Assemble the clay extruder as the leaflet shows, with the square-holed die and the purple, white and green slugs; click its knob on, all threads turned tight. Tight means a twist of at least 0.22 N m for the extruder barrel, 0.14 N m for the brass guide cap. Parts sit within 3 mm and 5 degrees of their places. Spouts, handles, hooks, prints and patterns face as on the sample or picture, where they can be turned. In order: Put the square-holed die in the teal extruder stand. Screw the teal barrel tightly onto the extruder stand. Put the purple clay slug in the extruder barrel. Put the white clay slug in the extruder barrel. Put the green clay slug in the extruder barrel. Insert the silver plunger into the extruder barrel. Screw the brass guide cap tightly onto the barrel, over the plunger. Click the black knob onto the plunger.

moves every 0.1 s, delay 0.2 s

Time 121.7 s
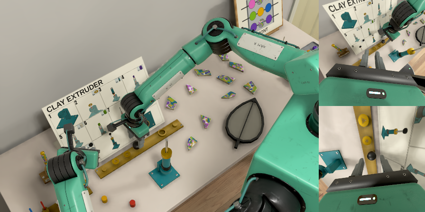C551 R478807455500600500436500577050e551709495 L445749411508571570599500489020e475748294

R502505501
hold
R501499500
hold
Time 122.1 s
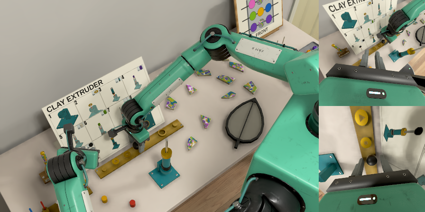C551 R478814455500600500436500577050e550713493 L445749411508571570599500489020e475748294

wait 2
R502499500500500500460
R502499500500500500460
R501499500500500500460
R501499500500500501490
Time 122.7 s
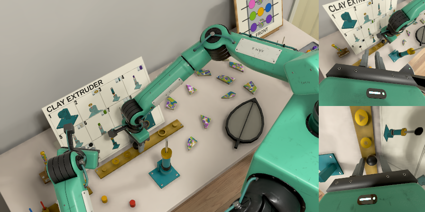C551 R478814455500600501436500577035e550713493 L445749411508571570599500489020e475748294

R501499500500500501490
R501499500500500500490
R501499500
hold
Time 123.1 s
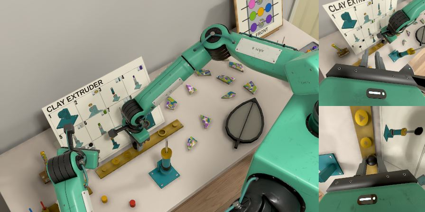C551 R478814455500600501436499577031e550713493 L445749411508571570599500489020e475748294

hold
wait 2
R502493500
R502484500
R503471498e501481505
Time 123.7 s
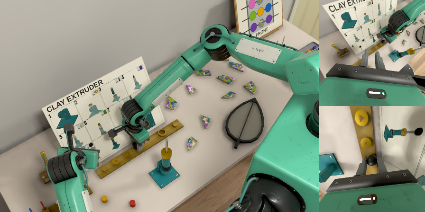C551 R478814455500600501436500577031e550713493 L445749411508571570599500489020e475748294

R506461495e501473506
R511454490
R514451486
R516450483
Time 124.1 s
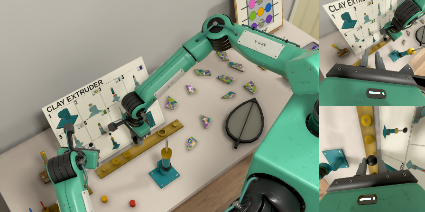C551 R479803454500600501436499577031e551704496 L445749411508571570599500489020e475748294

R517450483
R518451482
R519452481
R519452481
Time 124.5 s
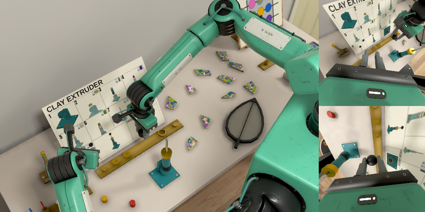C551 R486779446500600501436499577031e554690499 L445749411508571570599500489020e475748294

R519453480e506472500
R519458481e505473498
R518463482e504478497
R514475486e503486498
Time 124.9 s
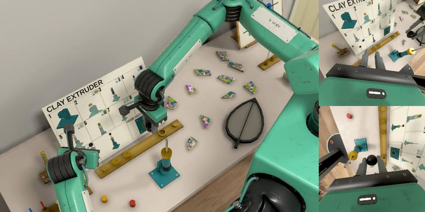C551 R494758438500600501436499576031e557678500 L445749411508571570599500489020e475748294

R510486491e501494499
R505495496e499499499
Re500499500
R502499500
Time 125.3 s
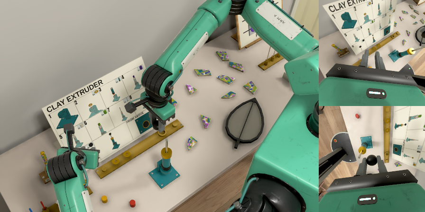C551 R499749433500600501436499576031e559670500 L445749411508571570599500489020e475748294

hold
hold
hold
hold
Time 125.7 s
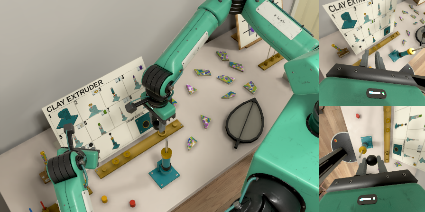C551 R499749432500600501436500577031e559669499 L446749411508571570599500489020e475748294

R505500495
R510501489
R516502483499500500500
R520504480
R515509485
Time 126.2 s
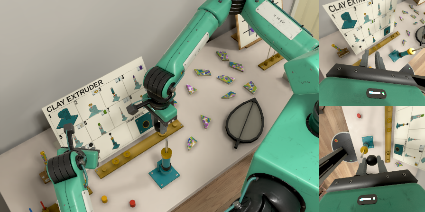C551 R501750430500600501436500577031e559669499 L445749411508571570599500489020e475748294

R508512493
R504512498
R502510500
R502506500
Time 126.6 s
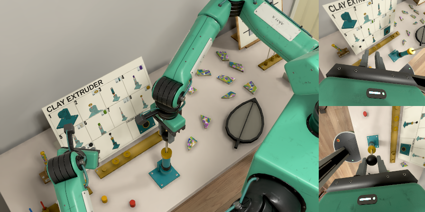C551 R506753424500600500436500577031e557671498 L446749411508571570599500489020e475748294

hold
R501499500500500501500
hold
hold
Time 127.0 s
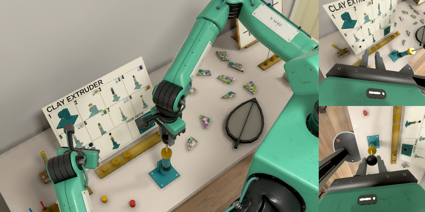C551 R507756424500600500436500577031e556672497 L445749411508571570599500489020e475748294

R502501501
R502504500
R501506500
R501507500
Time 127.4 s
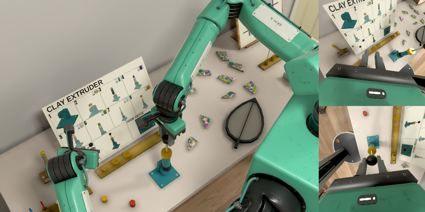C551 R507757424500600500436500577031e556672498 L445749411508571570599500489020e475748294

R502510500
R502512500
hold
R502511501
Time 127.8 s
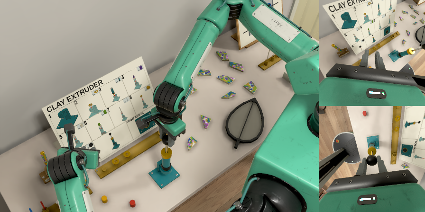C551 R507757424499600500436499577031e556673497 L446749411508571570599500489020e475748294

hold
hold
R502504501
R503498501
R502491500
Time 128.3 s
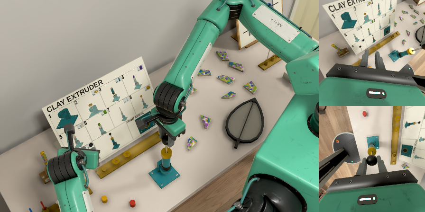C551 R506758424499600500436500577031e556673498 L446749411508571570599500489020e475748295

R502486500
R503489500
R503495500
hold
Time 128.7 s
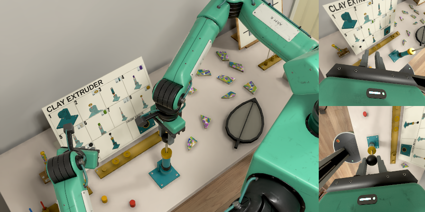C551 R506754424500600500436500577031e557672498 L445749411508571570599500489020e475748295

hold
hold
hold
R502503500
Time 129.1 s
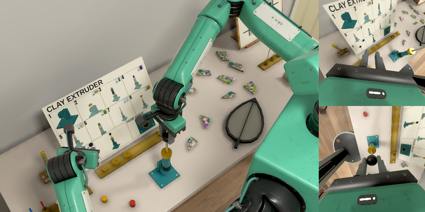C551 R507754424500600500436500577031e557671498 L445749411508571570599500489020e475748294

R502507500
R502508500
R502507500
R502504500
hold
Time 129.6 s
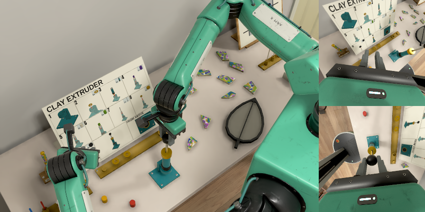C551 R507756424499600500436500577031e556673498 L445749411508571570599500489020e475748294

hold
R502499500500500499513
Re499499499
hold
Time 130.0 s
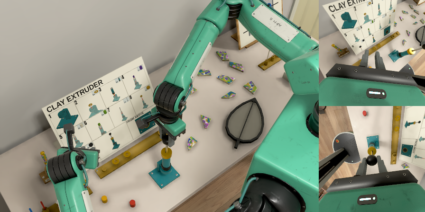C551 R507757424499600500436500577031e556673498 L445749411508571570599500489020e475748294

hold
R501500500
hold
hold
hold
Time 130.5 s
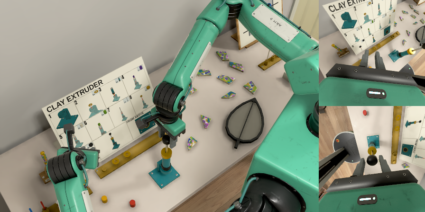C551 R507757424500600500436500577044e556673497 L445749411508571570599500489020e475748294

R502494500
R502487500500500501500
R501476501499500503500
R501467503499500505516
R503462508498500510500
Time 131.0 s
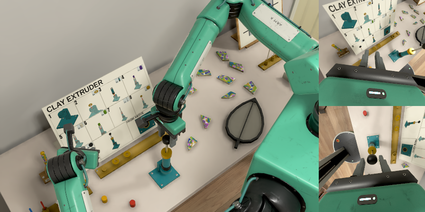C551 R507755424500600500436500577044e556671497 L445749411508571570599500489020e475748294

R506461514497500515500e535480521
R510465523497500517500
R513471529497500517500
R515480534496500517500
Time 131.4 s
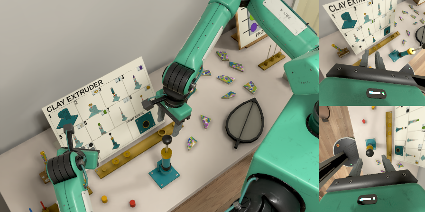C551 R507740427485599497436493577060e567663504 L445749411508571570599500489020e475748294

R517488536496500517500
R517499536497500516500
R516509534497500516500e558526525
R512517527497500515500
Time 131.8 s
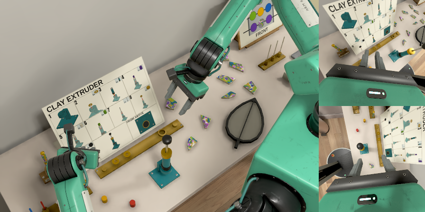C551 R513731441460591492440481578060e592664518 L446749411508571570599500489020e475749294

R508521518498500513500
R505519509499500509500
R502513504499500505500
hold
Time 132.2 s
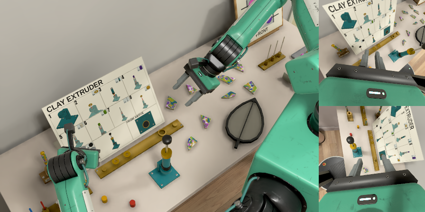C551 R518737453441580488445471578060e613677527 L446749411508571570599500489020e475748294

R501501499500500501500
hold
hold
hold
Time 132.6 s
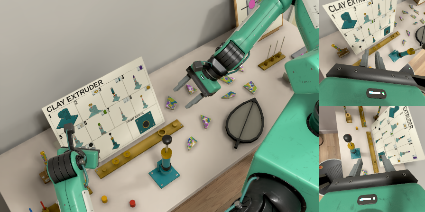C551 R518741455437577487447469579060e616681528 L446749411508571570599500489020e475748294

hold
hold
R500500499
hold
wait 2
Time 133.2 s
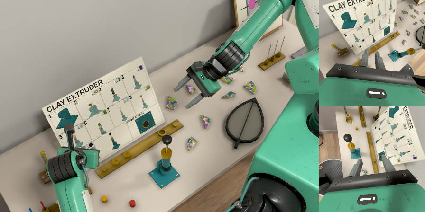C551 R518741454437576487447469579060e615682528 L446749411508571570599500489020e475748294

hold
hold
hold
hold
